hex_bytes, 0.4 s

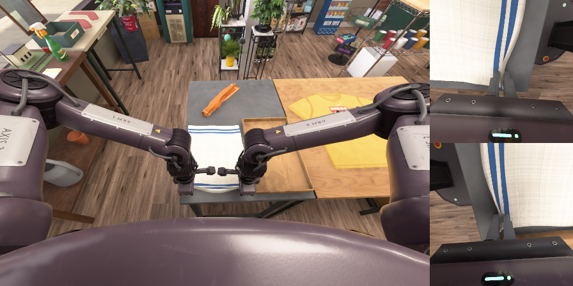R 110 630 195, 0 100 1, -1 -1 100, 6. L -98 630 195, 0 100 0, 1 0 -100, 8. Base. Head 0 57. Camera 644, 0 84 54, 100 0 0

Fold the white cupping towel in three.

80085580180C8017FDFC28037AF7FF800800800F98800800800800800
